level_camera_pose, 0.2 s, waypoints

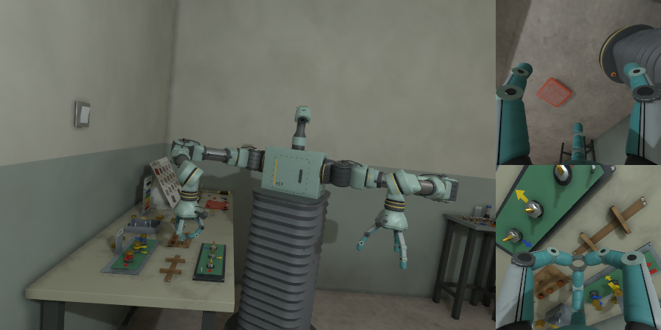R -187 404 975, 0 100 1, -93 0 -36, 21, tips 0 -19 131, 16 9 131, -16 9 132. L 503 338 881, 0 100 0, -93 0 37, 142, tips 0 82 147, 71 -41 147, -71 -41 147. Base. Camera 488, 1 11 99, 99 -11 0
R453601494500600501407500464021t500500500i500500500m500500500 L626584470500600500407500537142t500500500i500500500m500500500 B500500500

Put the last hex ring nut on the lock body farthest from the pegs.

R469601486500600500410500457006t500503498i495497497m506497497
